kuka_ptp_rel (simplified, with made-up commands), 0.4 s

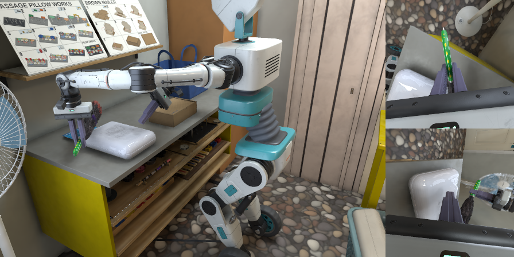R joints 75 -7 -90 83 64 -36 103, 392 328 123, 11 81 -57, 8 57 82, 0. L joints 105 67 -114 57 100 -85 -61, 477 595 101, 0 0 -100, 77 64 0, 14. Torso joints 281. Base. Camera -456 1198 624, 50 -76 -42, -84 -55 -2

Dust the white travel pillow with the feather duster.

L: PTP_REL {A1 1.17, A2 0.90, A3 -1.17, A4 1.12, A5 0.12, A6 0.28, A7 -5.72}
L: GRIP(8.0)
